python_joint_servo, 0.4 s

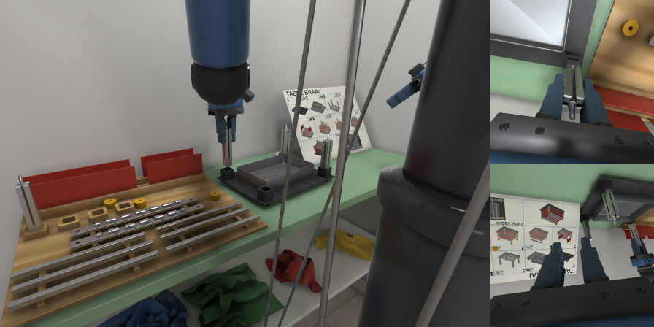R joints 47 2 109 48 -108 -78, 432 -361 252, 47 53 -70, -75 66 0, 26. L joints -10 11 91 0 -102 35, 500 145 147, 0 0 -100, -43 90 0, 26. Torso joints 845. Base. Camera -283 260 362, 91 -20 -35, -22 -98 0
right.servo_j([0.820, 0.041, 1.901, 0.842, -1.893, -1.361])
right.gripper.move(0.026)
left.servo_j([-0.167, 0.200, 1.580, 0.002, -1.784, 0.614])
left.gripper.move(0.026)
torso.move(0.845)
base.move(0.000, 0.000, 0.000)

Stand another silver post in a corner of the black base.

right.servo_j([0.820, 0.040, 1.902, 0.842, -1.893, -1.361])
left.servo_j([-0.165, 0.197, 1.544, 0.002, -1.745, 0.612])
left.gripper.move(0.000)
